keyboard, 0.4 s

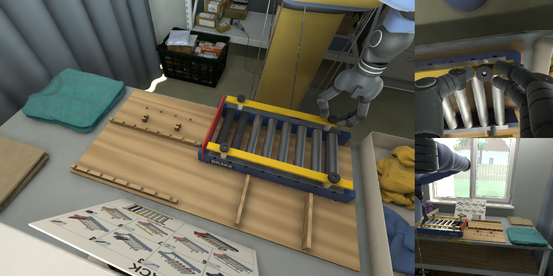R 420 517 465, 0 100 0, 87 0 -49, 31, tips 0 -27 176, 15 26 178, -15 26 178. Base. Camera 653, 0 81 59, 100 0 0

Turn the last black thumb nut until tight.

> s1 q41 x1
